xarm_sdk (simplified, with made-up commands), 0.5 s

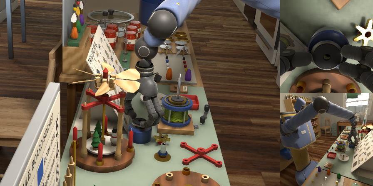R 776 203 63, 1 0 -100, -78 63 0, 42, tips 0 -33 159, 15 32 160, -15 31 160. Base. Camera 643 1600 807, 9 -91 -41, -99 -13 7
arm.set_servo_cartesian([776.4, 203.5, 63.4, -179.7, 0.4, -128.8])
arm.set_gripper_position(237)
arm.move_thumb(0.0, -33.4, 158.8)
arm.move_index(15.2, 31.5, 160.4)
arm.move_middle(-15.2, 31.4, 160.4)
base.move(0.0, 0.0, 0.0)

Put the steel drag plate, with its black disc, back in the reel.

arm.set_servo_cartesian([776.6, 203.3, 77.4, -179.7, 0.4, -128.8])
arm.set_gripper_position(153)
arm.move_thumb(0.0, -19.9, 154.3)
arm.move_index(15.2, 22.8, 156.8)
arm.move_middle(-15.2, 21.6, 156.9)
